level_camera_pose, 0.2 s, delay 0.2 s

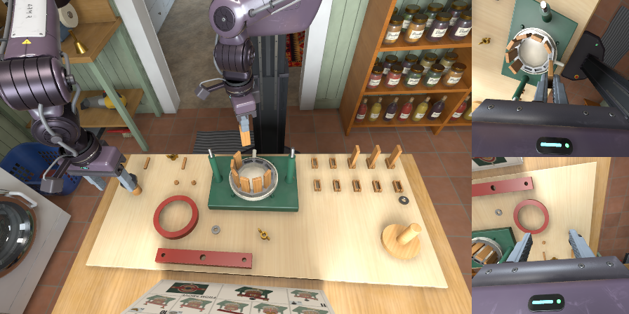R -338 485 312, 0 100 0, -99 0 11, 65. L -32 496 486, 1 100 0, -24 0 97, 8. Base. Camera 728, -9 79 61, 99 11 0
R415621328500600500401500511065 L492624371501600500476500597008 B500500500

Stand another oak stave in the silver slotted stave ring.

R416621328500600500401500511065 L492641371500600500477500597000
